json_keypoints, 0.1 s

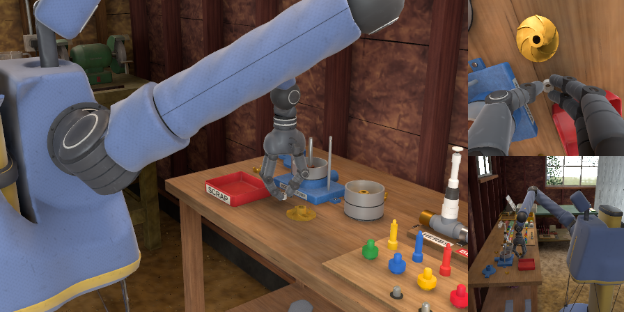R 590 -159 39, 0 0 -100, -94 34 0, 8, tips 0 -16 176, 15 15 177, -15 15 178. Base. Camera -262 -1198 594, 52 79 -32, 83 -56 -2
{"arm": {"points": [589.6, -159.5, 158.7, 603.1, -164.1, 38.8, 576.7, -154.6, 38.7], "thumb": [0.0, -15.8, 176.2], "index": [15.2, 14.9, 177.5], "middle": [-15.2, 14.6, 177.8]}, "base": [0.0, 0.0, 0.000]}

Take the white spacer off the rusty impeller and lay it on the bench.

{"arm": {"points": [589.8, -159.6, 145.1, 599.6, -162.6, 25.1, 580.8, -155.8, 25.1], "thumb": [0.0, -7.5, 173.1], "index": [15.2, 9.0, 175.4], "middle": [-15.2, 9.1, 175.7]}}
